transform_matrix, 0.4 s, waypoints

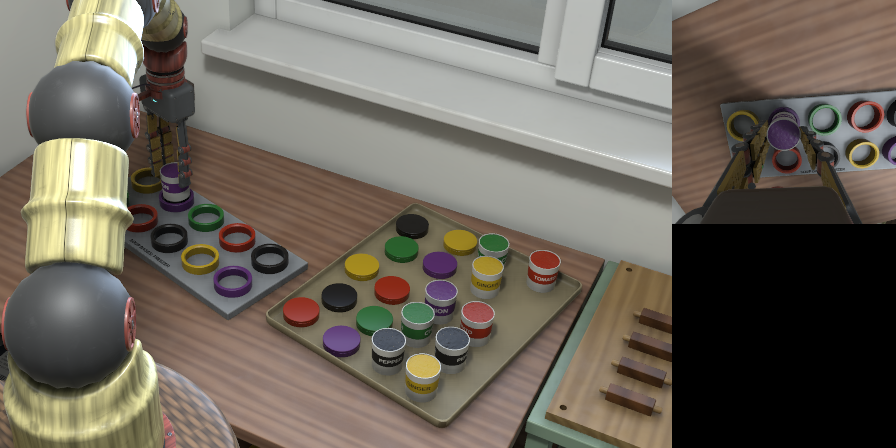R 554 552 90, -1 0 -100, 0 -100 0, 49. Base. Camera -318 -706 1117, 57 56 -60, 71 -70 2
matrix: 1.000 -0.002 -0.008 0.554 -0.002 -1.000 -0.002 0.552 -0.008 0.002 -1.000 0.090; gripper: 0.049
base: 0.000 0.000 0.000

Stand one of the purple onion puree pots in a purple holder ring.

matrix: 1.000 -0.002 -0.007 0.554 -0.002 -1.000 -0.001 0.552 -0.007 0.001 -1.000 0.071; gripper: 0.047
